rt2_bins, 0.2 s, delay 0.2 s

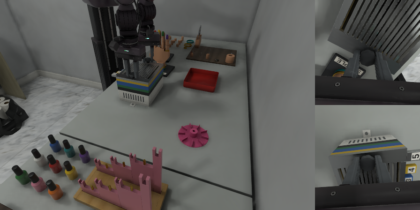R 493 -127 145, 0 0 -100, -85 -53 0, 26. L 401 9 142, 0 0 -100, -50 -87 0, 26. Base. Camera 1091 -424 495, -64 46 -61, 58 82 0

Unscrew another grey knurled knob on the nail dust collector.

0 128 128 128 128 128 129 160 128 128 128 128 128 130 160 128 128 128
